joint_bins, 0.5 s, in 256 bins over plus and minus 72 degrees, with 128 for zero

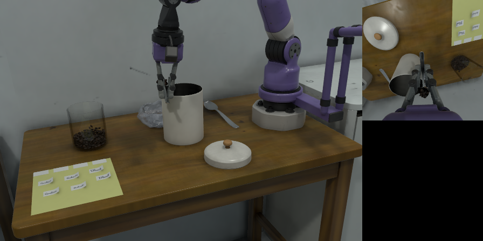R joints -15 19 89 14 68 101, 348 60 157, 7 -8 -99, 98 -17 8, 7. Camera 566 821 419, -29 -87 -39, -94 33 -4

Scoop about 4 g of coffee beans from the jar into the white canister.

142 112 148 82 120 176 0
